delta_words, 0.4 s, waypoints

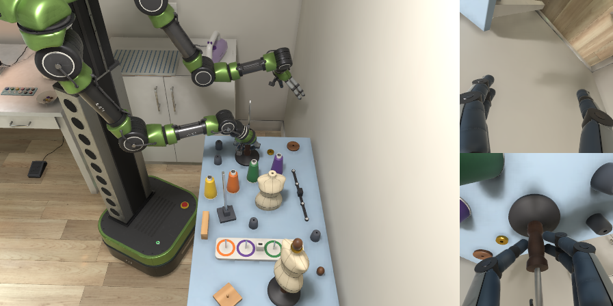R 79 1123 1072, 11 91 39, -96 -1 29, 22, tips 0 -21 146, 12 18 147, -12 19 146. L 296 1060 1387, 47 88 3, -51 24 83, 126, tips 0 75 145, 12 -74 147, -12 -74 147. Base. Camera 1977, 0 74 68, 100 0 0

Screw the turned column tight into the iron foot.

R right 1 up 1 cw 2 tipright 1 close 21t500512495i500491497m500492498 L right 0 B500500500
